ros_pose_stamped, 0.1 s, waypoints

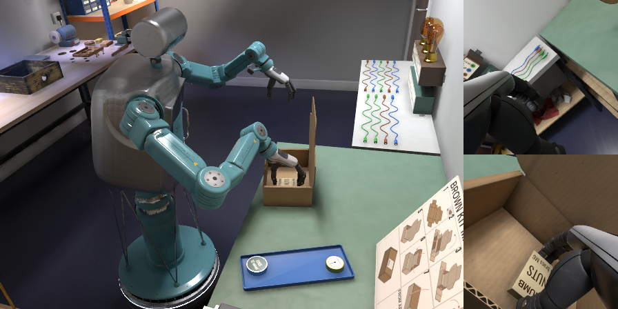R 542 -148 782, 0 0 -100, 100 -7 0, 65, tips 15 8 124, 21 87 126, 4 88 125. L 546 291 902, 0 0 -100, -97 25 0, 66, tips 15 -6 124, 21 -87 125, 4 -87 125. Base. Camera 468 -1247 1582, -8 85 -52, 100 5 -8
right_pose: {position: {x: 0.5417, y: -0.1482, z: 0.7817}, orientation: {x: 0.733, y: 0.681, z: -0.001, w: 0.000}}
right_gripper: {position: 0.0650}
right_thumb: {thumb_x: 0.0147, thumb_y: 0.0076, thumb_z: 0.1245}
right_index: {index_x: 0.0212, index_y: 0.0875, index_z: 0.1256}
right_middle: {middle_x: 0.0041, middle_y: 0.0878, middle_z: 0.1252}
left_pose: {position: {x: 0.5461, y: 0.2906, z: 0.9025}, orientation: {x: -0.612, y: 0.791, z: -0.001, w: 0.001}}
left_gripper: {position: 0.0662}
left_thumb: {thumb_x: 0.0147, thumb_y: -0.0059, thumb_z: 0.1242}
left_index: {index_x: 0.0211, index_y: -0.0870, index_z: 0.1251}
left_middle: {middle_x: 0.0041, middle_y: -0.0872, middle_z: 0.1251}
base: {forward: 0.0000, left: 0.0000, turn_left: 0.000}

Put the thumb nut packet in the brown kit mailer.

right_pose: {position: {x: 0.5417, y: -0.1483, z: 0.7815}, orientation: {x: 0.730, y: 0.684, z: -0.001, w: 0.001}}
right_gripper: {position: 0.0643}
right_thumb: {thumb_x: 0.0147, thumb_y: 0.0065, thumb_z: 0.1244}
right_index: {index_x: 0.0212, index_y: 0.0885, index_z: 0.1256}
right_middle: {middle_x: 0.0041, middle_y: 0.0888, middle_z: 0.1252}
left_pose: {position: {x: 0.5463, y: 0.2905, z: 0.9021}, orientation: {x: -0.612, y: 0.791, z: -0.001, w: 0.001}}
left_gripper: {position: 0.0659}
left_thumb: {thumb_x: 0.0147, thumb_y: -0.0054, thumb_z: 0.1242}
left_index: {index_x: 0.0211, index_y: -0.0872, index_z: 0.1251}
left_middle: {middle_x: 0.0041, middle_y: -0.0873, middle_z: 0.1252}
base: {forward: -0.0001, left: 0.0000, turn_left: 0.000}
